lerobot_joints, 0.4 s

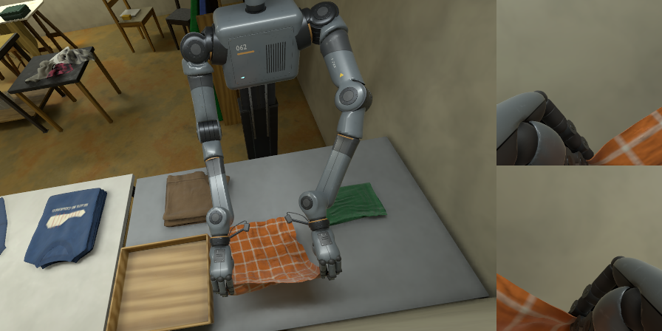R joints 28 7 1 48 -73 -8 84, 776 -248 202, 59 -6 -80, 80 -9 60, 0, tips 14 46 123, 24 53 126, 6 53 126, -13 48 121. L joints 70 20 -116 48 -7 -42 137, 783 54 207, 57 2 -82, -82 -1 -57, 0, tips 13 -44 123, 24 -49 125, 6 -54 126, -13 -48 121. Torso joints 853. Base. Camera 873 -119 999, -57 0 -82, 16 98 -10
{"right_j1.pos": 27.8, "right_j2.pos": 6.9, "right_j3.pos": 0.5, "right_j4.pos": 47.7, "right_j5.pos": -72.8, "right_j6.pos": -7.8, "right_j7.pos": 83.6, "right_grip.pos": 0, "right_thumb_x.pos": 14.3, "right_thumb_y.pos": 45.9, "right_thumb_z.pos": 122.6, "right_index_x.pos": 24.0, "right_index_y.pos": 52.7, "right_index_z.pos": 125.6, "right_middle_x.pos": 5.6, "right_middle_y.pos": 52.8, "right_middle_z.pos": 125.9, "right_ring_x.pos": -12.6, "right_ring_y.pos": 47.5, "right_ring_z.pos": 121.1, "left_j1.pos": 70.3, "left_j2.pos": 20.4, "left_j3.pos": -115.8, "left_j4.pos": 47.6, "left_j5.pos": -7.2, "left_j6.pos": -41.9, "left_j7.pos": 137.3, "left_grip.pos": 0, "left_thumb_x.pos": 12.8, "left_thumb_y.pos": -44.1, "left_thumb_z.pos": 123.0, "left_index_x.pos": 23.7, "left_index_y.pos": -49.3, "left_index_z.pos": 124.6, "left_middle_x.pos": 5.6, "left_middle_y.pos": -54.0, "left_middle_z.pos": 126.1, "left_ring_x.pos": -12.6, "left_ring_y.pos": -47.5, "left_ring_z.pos": 121.4, "t1.pos": 852.6, "forward.pos": 0.0, "left.pos": 0.0, "turn_left.pos": 0.0}

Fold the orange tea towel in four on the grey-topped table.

{"right_j1.pos": 26.0, "right_j2.pos": 8.6, "right_j3.pos": -9.5, "right_j4.pos": 54.2, "right_j5.pos": -54.4, "right_j6.pos": -24.1, "right_j7.pos": 74.2, "right_grip.pos": 0, "right_thumb_x.pos": 21.7, "right_thumb_y.pos": 78.0, "right_thumb_z.pos": 104.8, "right_index_x.pos": 21.8, "right_index_y.pos": 27.5, "right_index_z.pos": 113.2, "right_middle_x.pos": 5.6, "right_middle_y.pos": 39.9, "right_middle_z.pos": 119.2, "right_ring_x.pos": -12.2, "right_ring_y.pos": 47.0, "right_ring_z.pos": 120.9, "left_j1.pos": 73.0, "left_j2.pos": 23.4, "left_j3.pos": -114.8, "left_j4.pos": 55.0, "left_j5.pos": 2.3, "left_j6.pos": -40.9, "left_j7.pos": 129.1, "left_grip.pos": 0, "left_thumb_x.pos": 22.2, "left_thumb_y.pos": -78.3, "left_thumb_z.pos": 104.2, "left_index_x.pos": 21.9, "left_index_y.pos": -28.8, "left_index_z.pos": 114.3, "left_middle_x.pos": 5.6, "left_middle_y.pos": -40.3, "left_middle_z.pos": 118.3, "left_ring_x.pos": -12.1, "left_ring_y.pos": -47.5, "left_ring_z.pos": 121.3, "t1.pos": 852.2, "forward.pos": 0.0, "left.pos": 0.0, "turn_left.pos": 0.0}
